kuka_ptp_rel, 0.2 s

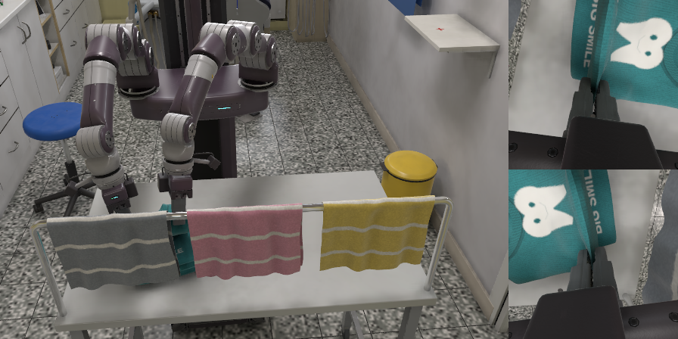R joints 4 53 6 65 15 48 -115, 618 -184 948, 14 18 -97, 96 20 18, 7. L joints -26 58 3 59 0 46 -53, 593 -71 944, 20 -9 -98, -96 -20 -18, 7. Torso joints 722. Base. Camera 1500 10 1696, -82 9 -57, 12 99 -1

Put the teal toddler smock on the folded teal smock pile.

R: PTP_REL {A1 -0.34, A2 3.92, A3 -0.54, A4 -3.67, A5 0.09, A6 -0.23, A7 0.23}
R: GRIP(4.5)
L: PTP_REL {A1 0.64, A2 3.81, A3 -0.54, A4 -3.49, A5 -0.16, A6 -0.14, A7 -0.38}
L: GRIP(4.4)
